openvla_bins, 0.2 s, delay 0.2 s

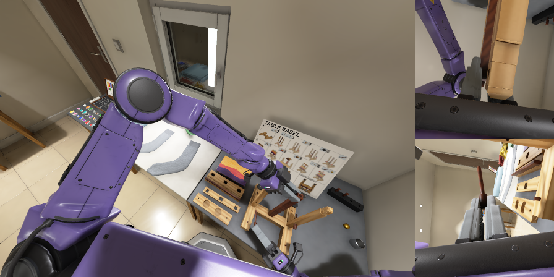R 195 365 561, -57 -68 46, 21 43 88, 10. L 289 189 463, 75 65 11, 50 -67 55, 15. Base. Camera 788, 0 -64 -76

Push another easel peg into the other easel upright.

130 122 136 118 126 141 0 128 128 128 128 128 128 1 128 128 128
